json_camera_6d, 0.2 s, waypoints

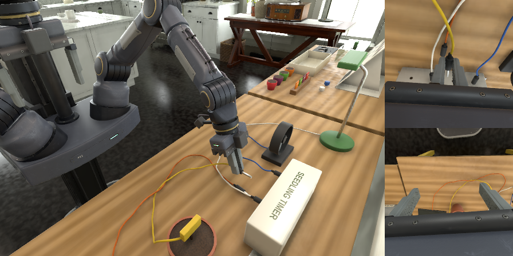R -285 -81 443, 3 82 58, 60 -48 64, 110. L 128 113 627, 29 89 35, 66 -45 60, 12. Base. Camera 529, -3 -82 -58
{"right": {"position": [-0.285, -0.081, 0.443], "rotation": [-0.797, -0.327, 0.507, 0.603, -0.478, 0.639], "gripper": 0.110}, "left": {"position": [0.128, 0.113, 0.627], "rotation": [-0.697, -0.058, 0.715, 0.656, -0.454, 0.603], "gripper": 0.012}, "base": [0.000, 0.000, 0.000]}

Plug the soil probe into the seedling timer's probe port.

{"right": {"position": [-0.285, -0.081, 0.443], "rotation": [-0.797, -0.327, 0.508, 0.603, -0.478, 0.639], "gripper": 0.110}, "left": {"position": [0.175, 0.136, 0.624], "rotation": [-0.696, -0.055, 0.716, 0.655, -0.457, 0.601], "gripper": 0.000}, "base": [0.001, 0.000, -0.001]}
